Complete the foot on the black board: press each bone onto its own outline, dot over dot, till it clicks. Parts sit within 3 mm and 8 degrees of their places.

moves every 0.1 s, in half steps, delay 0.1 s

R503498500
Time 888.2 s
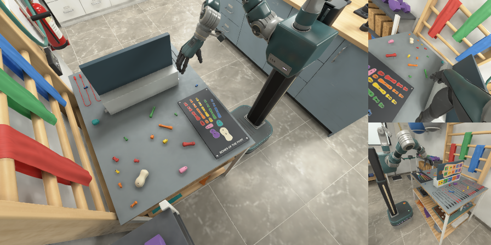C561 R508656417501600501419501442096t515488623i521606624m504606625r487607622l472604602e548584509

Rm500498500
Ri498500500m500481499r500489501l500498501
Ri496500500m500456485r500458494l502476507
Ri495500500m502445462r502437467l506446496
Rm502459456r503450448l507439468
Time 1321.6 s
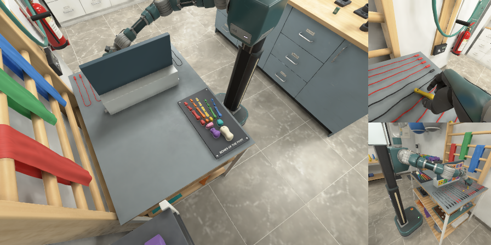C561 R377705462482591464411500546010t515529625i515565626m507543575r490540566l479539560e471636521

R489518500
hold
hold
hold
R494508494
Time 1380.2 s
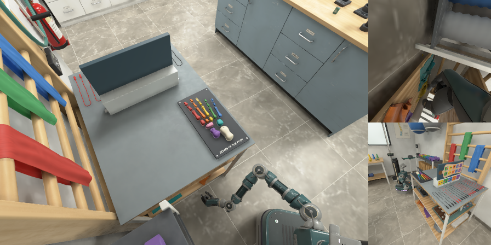C561 R531871291452543577417506445013t514527625i515566626m506544574r490540566l479539559e627812321

R444524466510500513500
R445526464508500514500
R446528466507498513500
R449532466508498511500
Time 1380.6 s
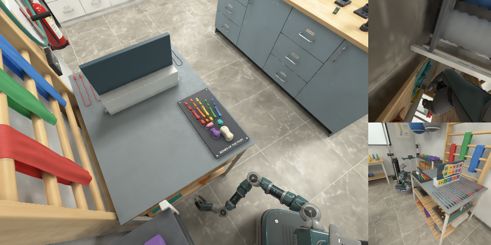C561 R520876285449534579416502445013t514527625i515566626m506544574r490540566l479539559e620819312

R449532466508498511500
R452534466508498511500
R456532470508500511500
R461532471507500510500
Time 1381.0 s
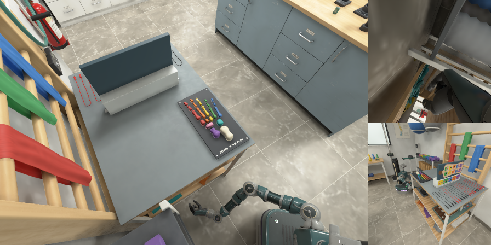C561 R509883278446525581417499445013t514527625i515566626m506544574r490540566l479539559e613826297

R462530473507498510500
R468528476506498509500
R473524479504498507500
R485514487
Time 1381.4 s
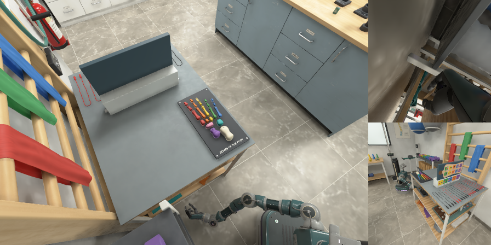C561 R501889272444517581417495444013t514527625i515566626m506544574r490540566l479539559e609832279

R496504496501500501500
hold
hold
R510492504493500499500
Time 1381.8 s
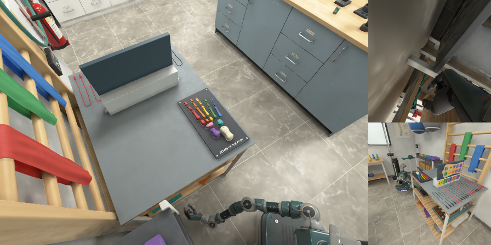C561 R500891271444516581417495444013t514527625i515566626m506544574r490540566l479539559e608834273

R517484509484502498500e504484552
R520480511479502498500
R523480511477502497500
R525478511476504498500
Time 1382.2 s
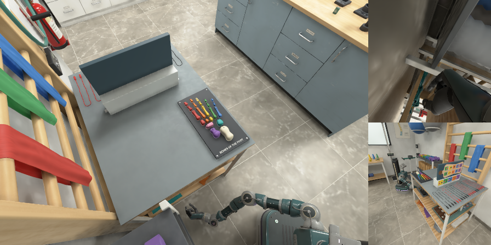C561 R503888273445527579417489446013t514527625i515566626m506544574r490540566l479539559e609831282

R527480510473504498500
R530482510470504498500
R531480509470504498500
R534482506469504497500
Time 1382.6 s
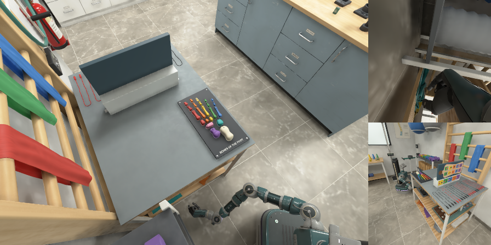C561 R510884275448546572415479452013t514527625i515566626m506544574r490540566l479539559e615828298

R535484504469504497500
R534486503467504498500e527488544
R535488502466504497500
R535490499466504497500
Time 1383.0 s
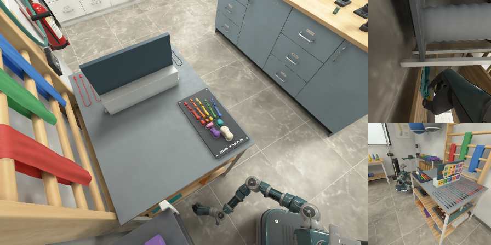C561 R517882275451561562413471460013t514527625i515566626m506544574r490540566l479539559e619826305

R537494495466504497500
R538496493466504497500
R538498490466504497500
R537500489466504497500
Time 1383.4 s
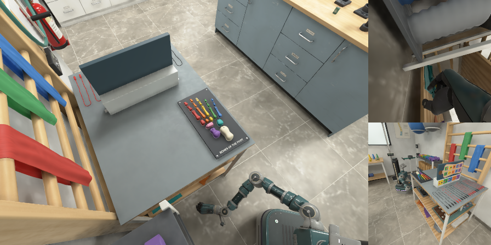C561 R526882274455577545411465471013t514527625i515566626m506544574r490540566l479539559e626826313

R535502487467504498500
R534502486467504498500e528500520
R534504483469502497500
R533504485472502497500
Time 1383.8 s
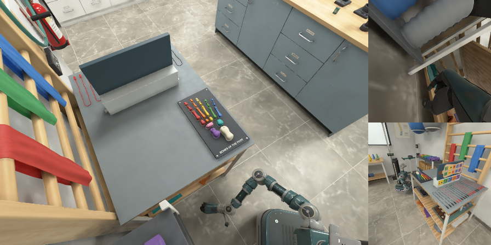C561 R533883270457587526410460483013t514527625i515566626m506544574r490540566l479539559e633827318

R531504483473504498500
R528502483475504497500
R526504483476502498500
R523502483479502498500
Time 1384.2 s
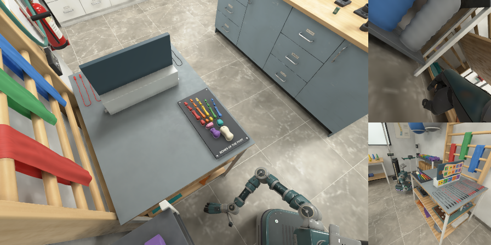C561 R540884266460591509409460493013t514527625i515566626m506544574r490540566l479539559e638828320

R521502485482502498500
R513498490
R506500497497500500500
hold
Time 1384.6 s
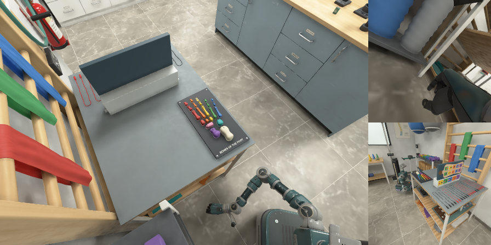C561 R544884263460592500408460498013t514527625i515566626m506544574r490540566l479539559e642829322

hold
Rt504502500i500505500m500500501
Rt521510499i499527500m499501515r500499507l500500501
Rt543527489i506553491m497530546r499507532l500500515
Rt548545473i512565475m497582543r493547553l491523541
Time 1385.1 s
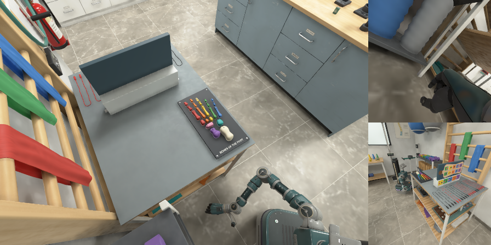C561 R544884263460592499408460498016t528532625i514583627m506543585r490539571l479539560e642829322

Rt529551464i514550471m500609504r489598527l477565536
Rt510537471i513527477m502582477r488598493l473579508
Rt501517486i509510488r492561473l481557485
R500500500t499505496i505504494m501509490r498517486
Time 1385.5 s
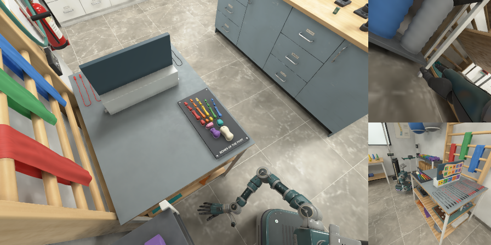C561 R544884263460592499408460498048t569585589i531644597m505652603r478638604l455609597e642829322

Rt499501500i502502497r499505494l498508491
Rt500501499l499505494
Ri500497503m500495506r500496505l500499502
Rr501496505
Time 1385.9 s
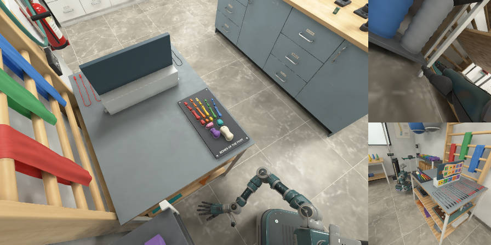C561 R544885263460592499408460498047t569587587i534644596m505656599r477647595l451622584e642829322

Rm500495506
Rm500497503r501498502
Ri500501499r500498502
Ri501505494m500499501r500499500l500502497
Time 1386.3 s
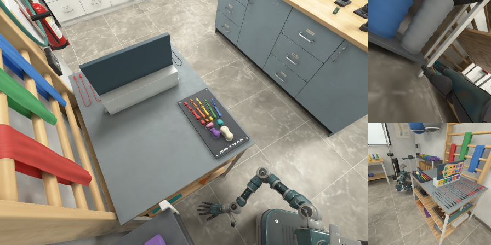C561 R544885263460592499408460498042t569588587i533639602m505650606r478642600l452619588e642829322

Rt498502499i500503497m500495505r500497503l500501498
Rt496503499i500499500m500493507r501494506l500499500
Rt496503499i500497503m500492507r501492508
Rt496503499m500493506l500501499
